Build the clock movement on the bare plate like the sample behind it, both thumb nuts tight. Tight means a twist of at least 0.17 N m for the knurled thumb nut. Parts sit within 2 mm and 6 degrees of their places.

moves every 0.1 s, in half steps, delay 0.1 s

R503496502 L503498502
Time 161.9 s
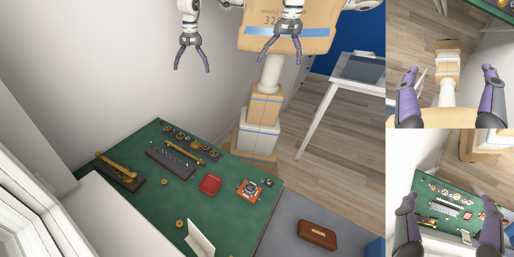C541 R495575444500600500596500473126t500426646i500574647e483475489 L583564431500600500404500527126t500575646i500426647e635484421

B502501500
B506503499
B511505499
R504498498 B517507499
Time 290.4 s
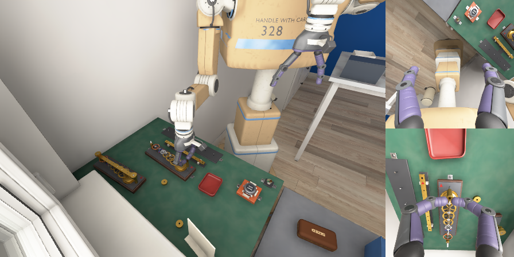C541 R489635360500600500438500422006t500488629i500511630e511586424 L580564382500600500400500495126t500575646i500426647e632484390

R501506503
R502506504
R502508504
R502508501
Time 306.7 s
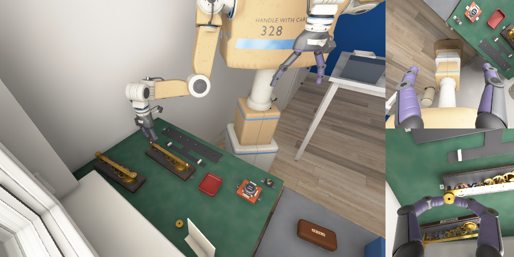C541 R448635392500600500566500425017t500482630i500515630e502583419 L580564382500600500400500495126t500575646i500426647e632484390

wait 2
R501498503
R502502504
R503504502
R503506502
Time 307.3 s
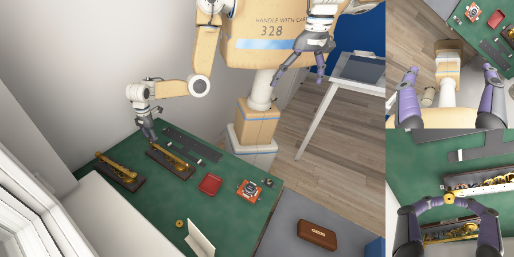C541 R448636393500600500566500425017t500482630i500515630e502583420 L580564382500600500400500495126t500575646i500426647e632484390

R502506501
R501504503
R502502504
hold
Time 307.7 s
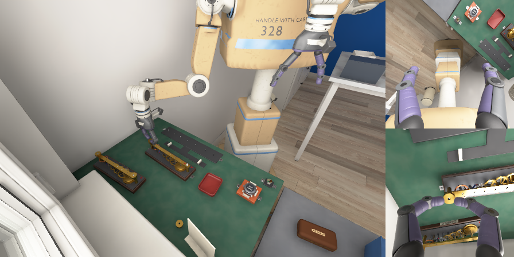C541 R448638392500600500566500425017t500482630i500516631e501584422 L580564382500600500400500495126t500575646i500426647e632484390

R503498502
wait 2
R503498502500522500500t500506497i500491496
R503498502500546500500
R502498504499570502500
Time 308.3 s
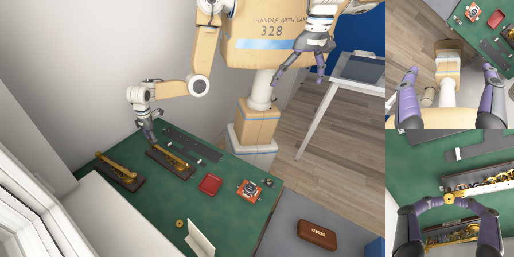C541 R448638392500600500557500418017t500482630i500516630e501584422 L580564382500600500400500495126t500575646i500426647e632484390

R502498504499592502500
R503498502500600500500
R503498502500604500500
R503498502502604501500
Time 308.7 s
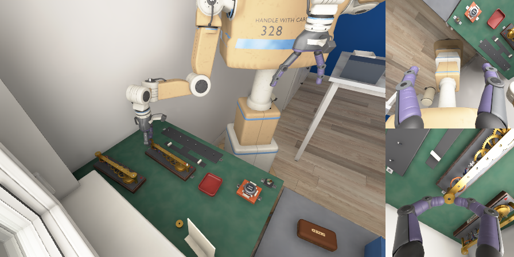C541 R447638392500600500494500400017t500482630i500516630e502585426 L580564382500600500400500495126t500575646i500426647e632484390

R503498502502604501500
R504498500499604502500
R504498500499604502500
R504498500499602502500
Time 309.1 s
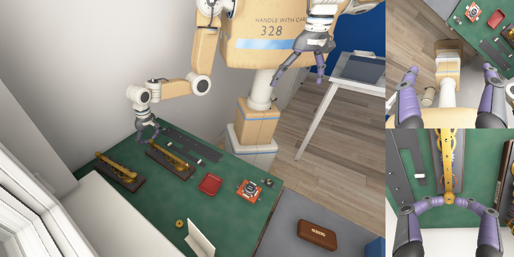C541 R447638393500600500426500433017t500482630i500516630e502586430 L580564382500600500400500495126t500575646i500426647e632484390

R504498500502604501500
R504498500502600501500
R504498500499604502500
R504498500499604502500
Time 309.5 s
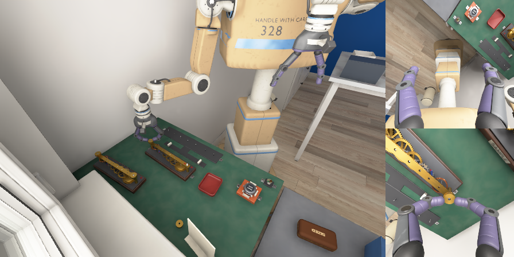C541 R447638393500600500400500504017t500482630i500516630e501587433 L580564382500600500400500495126t500575646i500426647e632484390

R503498499500600500500
R503498499500602500500
R503498499502602501500
R503498499502604501500
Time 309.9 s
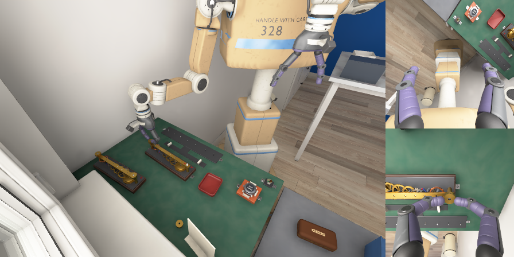C541 R448638393500600500431500572017t500483630i500516631e500587436 L580564382500600500400500495126t500575646i500426647e632484390

R503498499499604502500e492498502
R501498498499602502500
R501496498502602501500
R501496498502604501500
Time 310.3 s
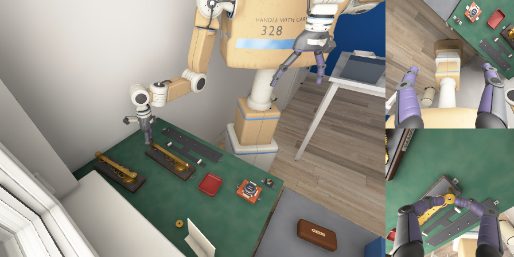C541 R448638393500600500500500600017t500483630i500516631e498586437 L580564382500600500400500495126t500575646i500426647e632484390

R500498500499604502500
R502496501499604502500
R502496501500596500500
R500498500500560500500
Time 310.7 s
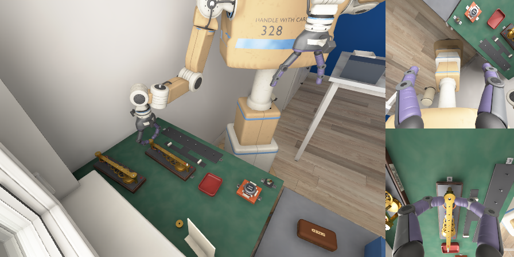C541 R448638393500600500570500572017t500483630i500516631e494586438 L580564382500600500400500495126t500575646i500426647e632484390

hold
R502496501
R502496501500500500500
hold
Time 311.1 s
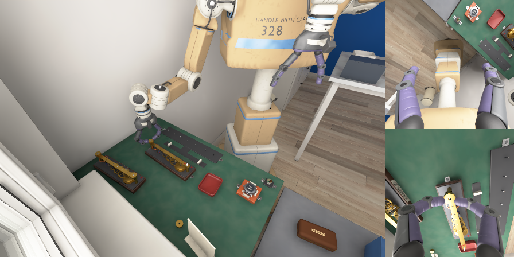C541 R448638393500600500581500558017t500483630i500516631e492585438 L580564382500600500400500495126t500575646i500426647e632484390

Rt500504498i500492497
R501498503t500501499i500497499
R499498502501496503500t500499500i500501500
R499502502501484503500t500496500i500503500
R501506503500466500500t500495500i500505500
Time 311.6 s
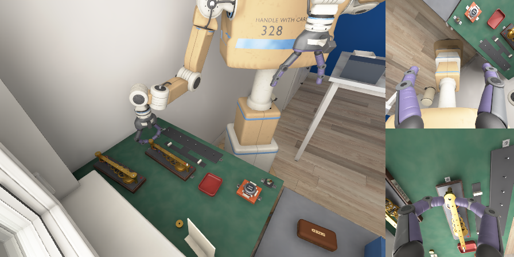C541 R448638393500600500581500559017t500483630i500517631e492585438 L580564382500600500400500495126t500575646i500426647e632484390

R501506503498436499500
R501500503498408499500
R503496502500396500500
R503496502500396500500
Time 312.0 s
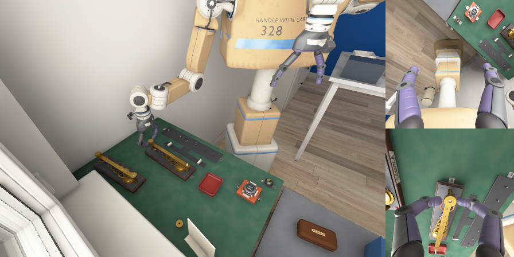C541 R447639393500600500538500593027t500478630i500521631e495586437 L580564382500600500400500495126t500575646i500426647e632484390

R503498502498394499500
R502496501498394499500
R501496503497394501500
R502498504497394501500e518504487
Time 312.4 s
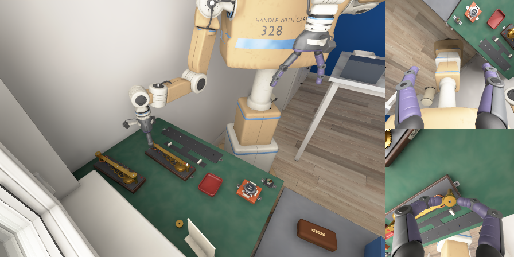C541 R447639393500600500460500591027t500478630i500521631e498587437 L580564382500600500400500495126t500575646i500426647e632484390

R503496502500392500500
R503496502500394500500
R501496503498396499500
R501498503498394499500
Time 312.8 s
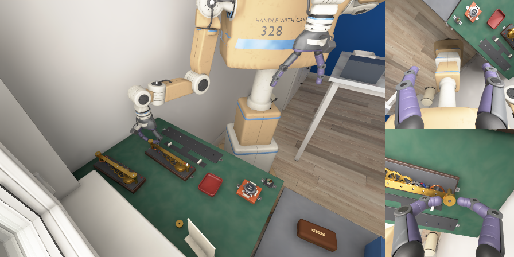C541 R447639393500600500406500534027t500478630i500521631e501587435 L580564382500600500400500495126t500575646i500426647e632484390

R502498501500396500500
R503496502500394500500
R503496502500394500500
R502496501498396499500
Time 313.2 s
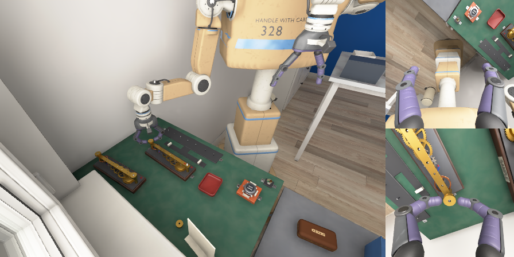C541 R448639393500600500410500456027t500478630i500521631e502587432 L580564382500600500400500495126t500575646i500426647e632484390

R501496503499394497500
R501496503501394498500
R501496503500396500500e490492479
R502496501500394500500
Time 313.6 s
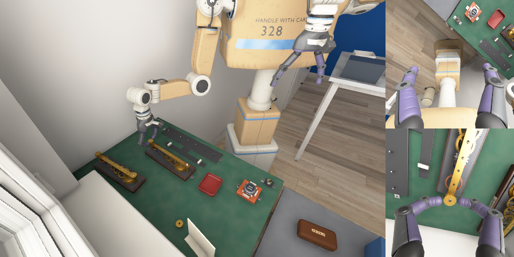C541 R447639393500600500469500405027t500478630i500521631e502586429 L580564382500600500400500495126t500575646i500426647e632484390

R502496501500396500500
R502496501498392499500
R503496502499394497500
R503496502501394498500
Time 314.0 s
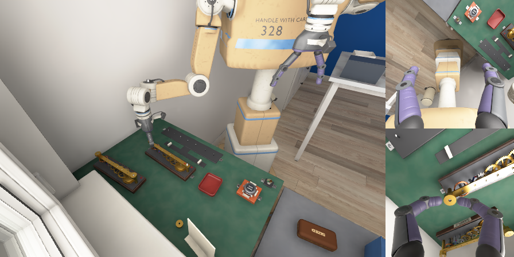C541 R447639393500600500547500412027t500478630i500521631e501585425 L580564382500600500400500495126t500575646i500426647e632484390

R501496503500396500500e490496494
R502496501500394500500
R503496502500394500500e496500502
R502496504500402500500
